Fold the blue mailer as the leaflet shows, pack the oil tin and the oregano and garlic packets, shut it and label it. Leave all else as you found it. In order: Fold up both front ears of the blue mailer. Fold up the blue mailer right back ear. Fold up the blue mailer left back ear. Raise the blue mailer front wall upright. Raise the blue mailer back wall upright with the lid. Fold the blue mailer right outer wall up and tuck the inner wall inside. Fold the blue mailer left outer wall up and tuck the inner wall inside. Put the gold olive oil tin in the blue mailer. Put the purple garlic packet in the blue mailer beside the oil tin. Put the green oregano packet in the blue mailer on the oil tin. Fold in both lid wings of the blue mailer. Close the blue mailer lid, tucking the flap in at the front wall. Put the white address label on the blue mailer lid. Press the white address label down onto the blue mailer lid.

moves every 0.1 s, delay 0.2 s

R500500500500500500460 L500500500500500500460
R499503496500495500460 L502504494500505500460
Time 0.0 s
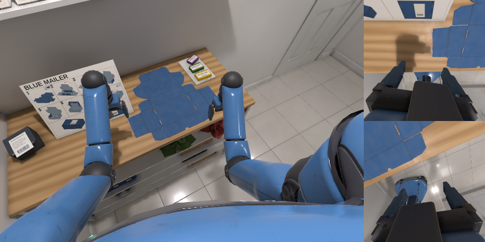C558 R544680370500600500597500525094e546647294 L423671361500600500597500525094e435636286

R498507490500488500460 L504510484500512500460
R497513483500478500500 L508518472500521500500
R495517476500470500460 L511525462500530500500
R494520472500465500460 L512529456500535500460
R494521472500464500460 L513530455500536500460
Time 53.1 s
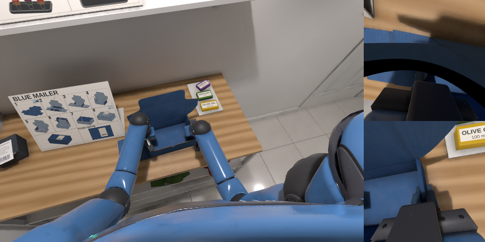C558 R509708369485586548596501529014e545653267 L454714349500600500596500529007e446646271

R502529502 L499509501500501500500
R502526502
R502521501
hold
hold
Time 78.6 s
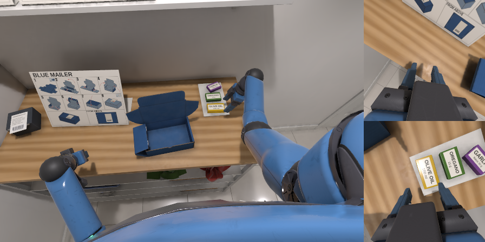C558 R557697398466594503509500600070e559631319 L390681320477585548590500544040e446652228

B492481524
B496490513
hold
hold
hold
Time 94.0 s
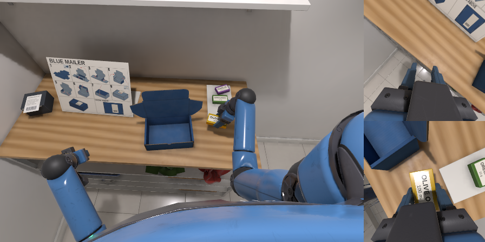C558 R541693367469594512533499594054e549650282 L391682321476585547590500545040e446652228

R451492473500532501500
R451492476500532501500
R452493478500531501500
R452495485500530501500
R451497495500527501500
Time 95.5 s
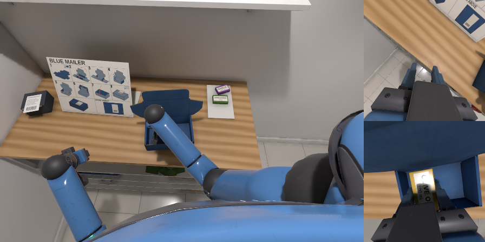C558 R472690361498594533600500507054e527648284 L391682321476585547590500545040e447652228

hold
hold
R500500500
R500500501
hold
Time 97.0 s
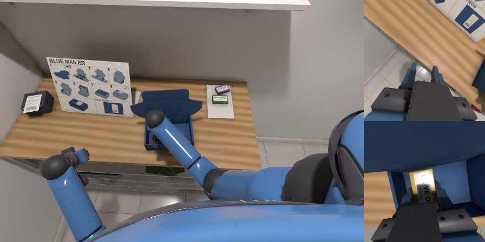C558 R472701362498594534600500507054e527648283 L391682321476585547590500544040e447652228

R500514500500499500513
R500508500
R500503500
hold
hold
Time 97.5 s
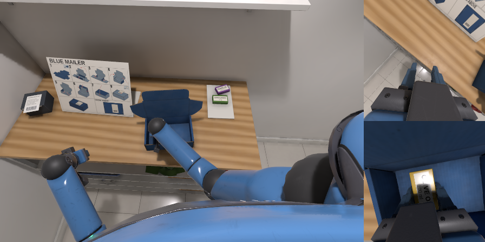C558 R472712362498594534600500507064e527648283 L391682321476585547590500544040e447652228

hold
R500487500 L499486505503500501500
R500472500 L497470511507500503500
R501457500 L496454517510500505500
R505448500501501500497 L495442522513500507500
R519449504504501500500 L494436524515500507500
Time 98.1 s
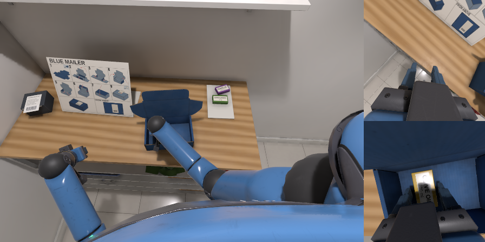C558 R472706362498594535600500507067e527648283 L390676323475582551590500545040e446652229

R535456507507500500500 L493436523515500507500
R544461510510500501500 L494436523514500508500
R549464511511501500500 L495438522514500507500
R550465511511501500500 L496450517511500506500
R549465511511501500500 L497466512508500504500
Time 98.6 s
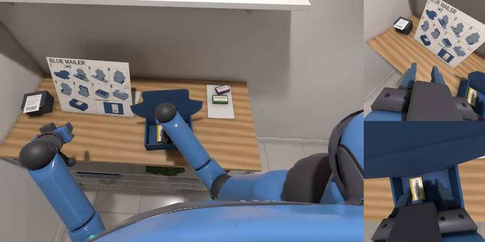C558 R485681365496590544600500507067e534650278 L387642336465562570590500545040e440652239

R549465511512501500500 L498483506
R549465510512501500500
R549465509511501500500
R549465510511501500500
R549465511511501500500
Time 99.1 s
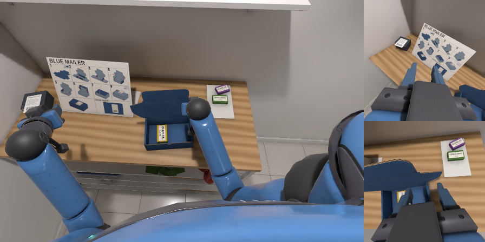C558 R512662370496579561600500506064e543652270 L385626341462551577590500545040e436652246

R549465510511501500500
R549464510511501501500
R548464510512501501500
R548465510512501500500
R546466509511501500500
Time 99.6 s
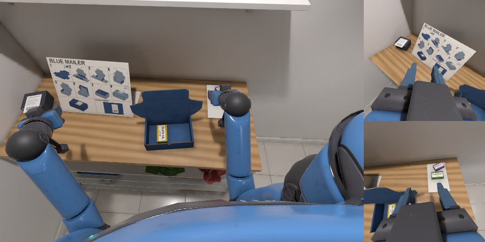C558 R539642376496565576600500505064e546652267 L385626341462551577590500545040e436652246

R537473507508501500500
R526481505506500500500
R513490502
hold
hold
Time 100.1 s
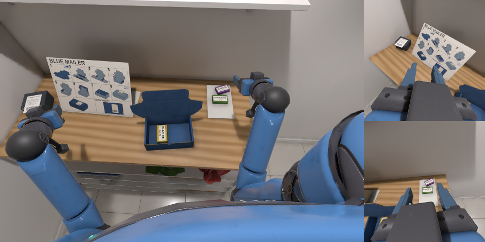C558 R560626380496550586600500505064e549652273 L385626341462551577590500545040e436652246

R499500500
R500500500 B500499501
B498495511
B495488528
B492482543
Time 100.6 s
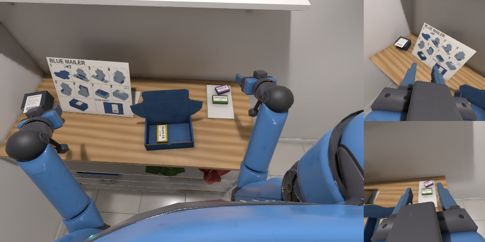C558 R561626380496550587600500504064e550652273 L385626341462551577590500545040e436652246

L503498499501500501500 B491480547
B492483540
B496490524
hold
hold
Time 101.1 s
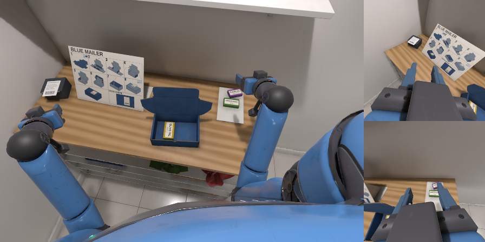C558 R561626380496550587600500504064e549652274 L385626341461550577590500545040e436652246

hold
hold
hold
L504497497500500500500
hold
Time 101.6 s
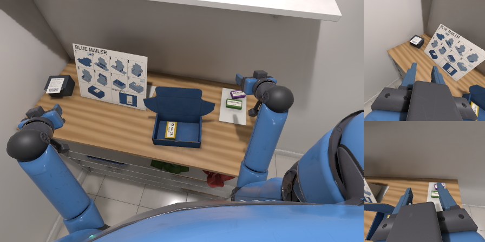C558 R562626380496550587600500504064e551652272 L386627341461550577589500545040e438652245

hold
hold
hold
R499501500 L499501500
R500504499e500505500 L501504499e500505500
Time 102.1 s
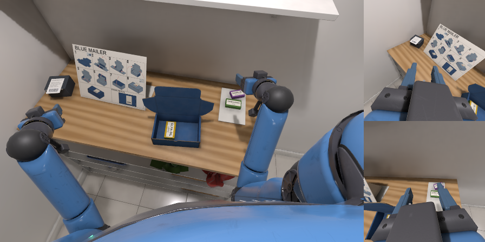C558 R561626380496550587600500504064e549652273 L385626341461550577589500545040e436652246

R501509499e500510501 L501509499e500510500
R501514500e500515501 L501514500e500515501
R501519500e500518500 L500518500e500518500
R500523500e499521497 L500523500e501521498
R499525500e499521496 L499526500e502521497
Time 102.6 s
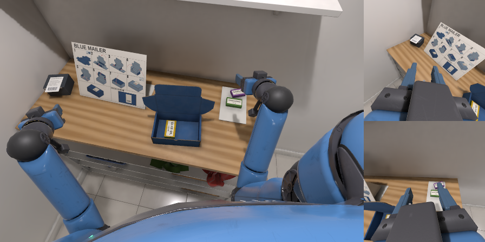C558 R561626380496550587600500504064e549652273 L385626341461550577589500545040e436652246

R499522500e500520499 L500523500e501521498
R500521500e500520500 L500521500e500520499
R501519500e500520501 L500518500e500520501
R501519500e500520500 L500519500e500520501
R500520500e500520500 L500520500e500520500
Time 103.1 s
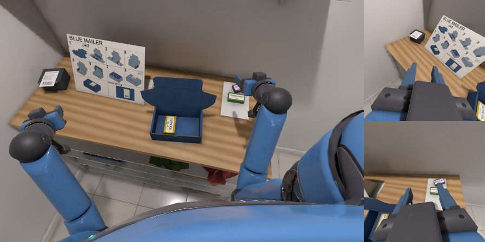C558 R561627380496550587600500504064e549652272 L386628341461550577589500545040e437652244

R499520500e500520500 L500520500e500520500
R500520500e500520500 L500519500e500520500
R500519499e500520501 L500519499e500520501
R500519499e500521500 L500520499e500521500
R500520500e500521500 L500520500e500521500
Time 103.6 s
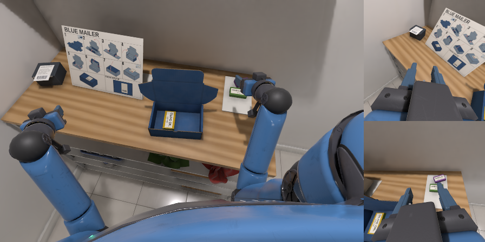C558 R561628380496550587600500504064e549652272 L385628341461550577589500545040e437652244

R500521500e500520500 L500520500e500520500
R500520500e500520500 L500520500e500520500
R500519500e500520501 L500520500e500520500
R500518500e500520501 L500519500e499520501
R500519500e500520501 L500519500e499520501
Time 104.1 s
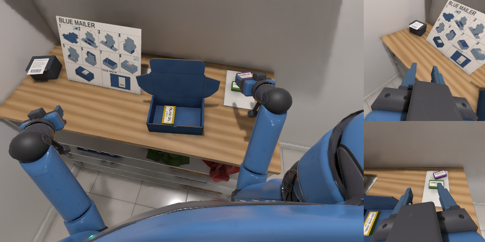C558 R561628380496550587600500504064e549652271 L385628341461550577589500545040e437652244

R500520500e500520500 L500519500e500520501
R500520500e500520500 L500520500e500520500
R500519500e500520501 L500519500e500520501
R500516500e501520503 L500516500e498520503
R500511499e501517505 L500511500e497517505
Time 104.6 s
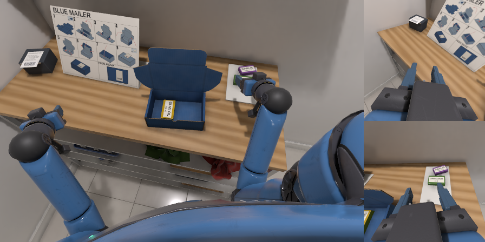C558 R561627380496550587600500504064e549652272 L385628341461550577589500545040e437652244

R500506500e501510503 L500506500e498510503
hold
hold
hold
hold
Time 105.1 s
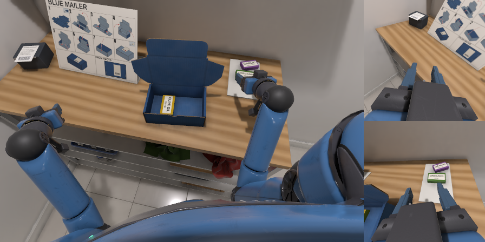C558 R561625380496550587600500504064e550652273 L385626341461550577589500545040e436652246

hold
R503490512499504501500
R507480527497508502500
R509471540495512503500
R511467547494515504500
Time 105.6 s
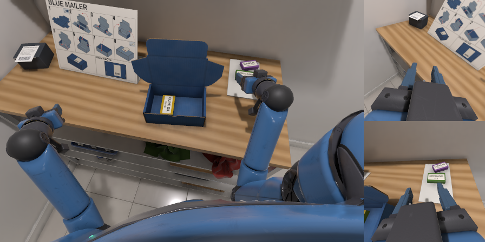C558 R562624382498550587600501502064e550651277 L385626341461550577589500545040e436652246

R512470549494519505500
R514478549493523506500
R515493546490528508500
R515506542489532509500
R514512539489532508500
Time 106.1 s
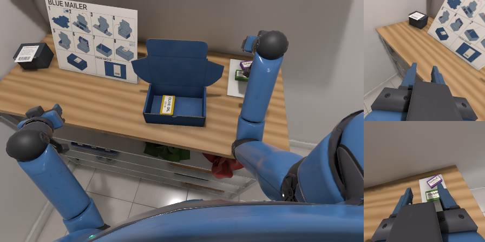C558 R568609407519560577595508470064e552637313 L385626341461550577589500545040e436652245

R513514536490530508500
R511516529491527507500
R509520522491525507500
R507523517492523506500
R505535508493522506500
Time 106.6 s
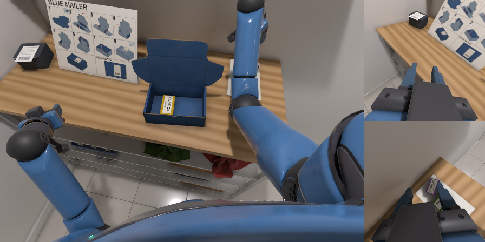C558 R575615427544578544562509422064e548614336 L385626341461550577589500545040e436652245

R503553495493521506500
R502555490494517505500
R501542491496512504500
R500524494498507502500
R500509497
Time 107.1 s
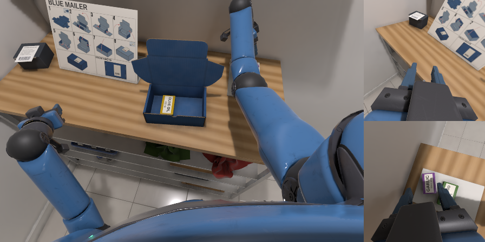C558 R578636430547587514526502403064e548601343 L385626341461550577589500545040e436652245

hold
hold
hold
hold
hold
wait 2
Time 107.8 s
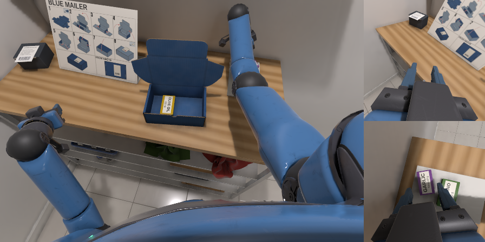C558 R578642428546588510520500402064e548601344 L385626341461550577589500545040e436652246

R504508500499501501500
R508517500
R511522501
R511525502
R510520502
R507514501
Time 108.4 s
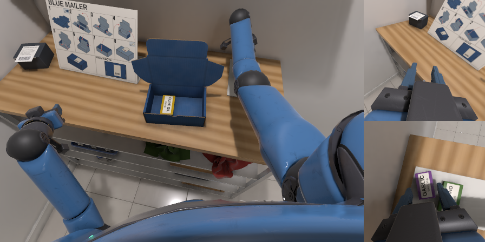C558 R581648429546589508519499402064e550600344 L385626341461550577590500545040e436652246

R503507500
hold
hold
R500499500500501500497
hold
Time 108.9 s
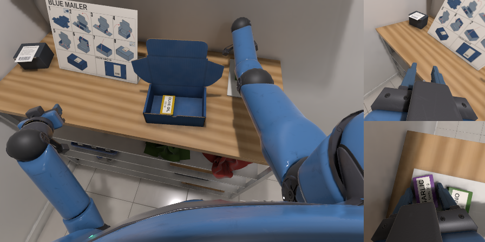C558 R584655429546589508519500402064e552599345 L385626341461550577589500545040e436652246

hold
hold
R500500500500500500497
hold
R500499500500500500497
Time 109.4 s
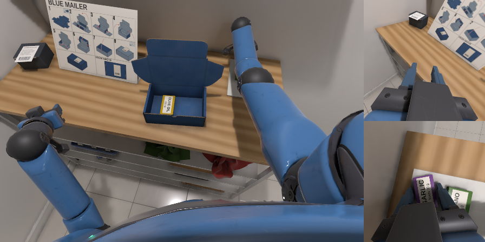C558 R584655429546589508518500402061e552598345 L385626341461550577589500545040e436652246

hold
R500500500500499500497
R500500499
R500500499500500500497
hold
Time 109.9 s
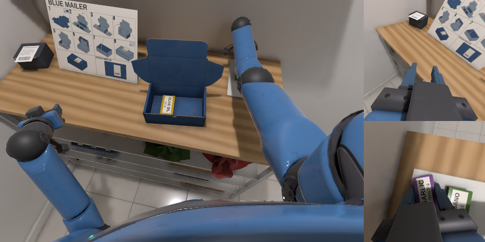C558 R584655429546589508518499402053e552598345 L385626341461550577589500545040e436652246

R500500500500500500497
hold
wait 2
R500486500
R499473500501499500500
R498473496502495499500
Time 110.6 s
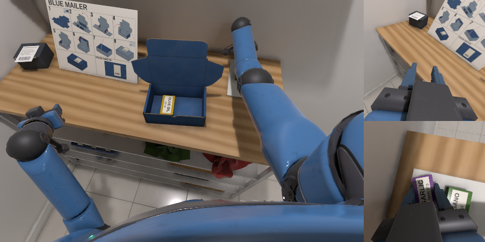C558 R584655429546589508518499402049e552599345 L385626341461550577589500545040e436652246

R496480491503490497500
R495483489505487496500
R494485487506483495500
R492488484507479494500
R490489482508476493500
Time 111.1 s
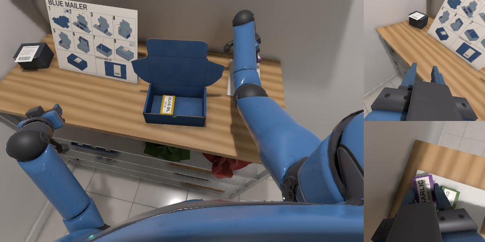C558 R582643426547586519531504405049e551611338 L385626341461550577589500545040e436652246

R488488478509472492500
R485485475511468491500
R484484473512466490500
R483484472512465490500
R482485469512466491500
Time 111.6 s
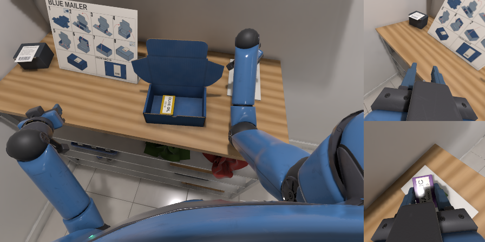C558 R576636415539574555574510433049e549635316 L385626341461550577589500545040e436652245

R482486465511469492500
R482488455509474493500
R483490446507480495500
R486493452505486497500
R490495465503491498500
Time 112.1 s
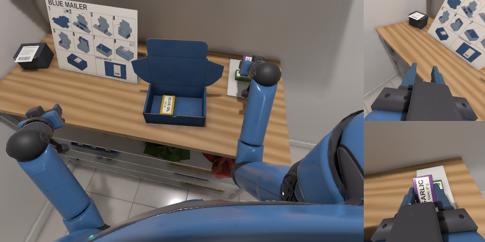C558 R566628396508555583599504488049e551648288 L385626341461550577590500545040e436652245

R495498481502495499500
hold
hold
hold
hold
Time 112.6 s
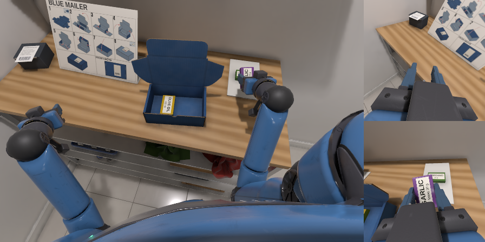C558 R561626380497550587600500504049e550652273 L385626341461550577589500545040e436652246

B494500493
B483502483
B477503477
B482502483
hold
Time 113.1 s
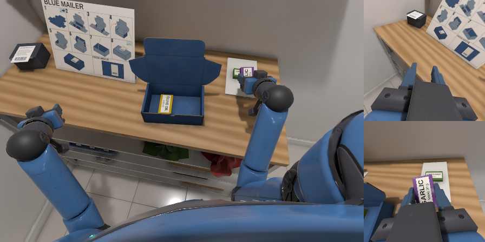C558 R561626379497551586600500504049e550652272 L386627341462551577590500545040e437652244

hold
hold
hold
L501498498
hold
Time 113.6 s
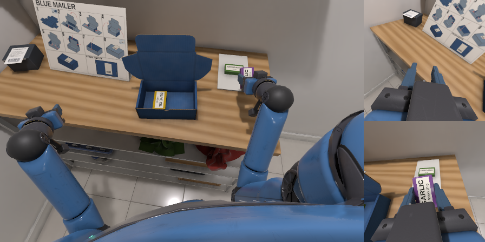C558 R561626380497550586600500504049e550652273 L385626341461551577589500545040e437652245

hold
hold
hold
hold
R500498499 L500498499
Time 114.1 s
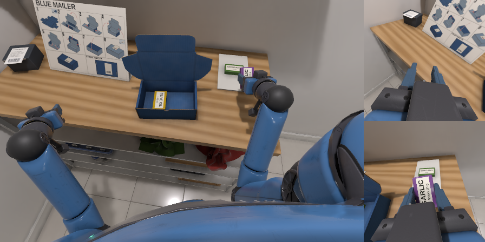C558 R561626380497550586600500504049e549652274 L385626341461550577589500545040e436652246

R500494499e500495500 L500494499e500495500
R500489499e500490500 L500489499e500490499
R500485500e500485499 L500485500e501485499
R500481500e500481500 L500482500e500481500
R500477500e501479502 L500477500e499479502
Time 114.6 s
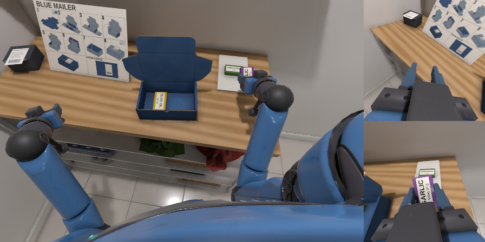C558 R561625380497550586600500504049e550652274 L385625341461550577589500545040e436652246

R500474500e501479504 L500474500e498479504
R500475500e501479503 L500475500e498479503
R500478500e500479501 L500478500e500479500
R500480500e500479499 L500480500e501479499
R500480500e500479499 L500480499e501479499
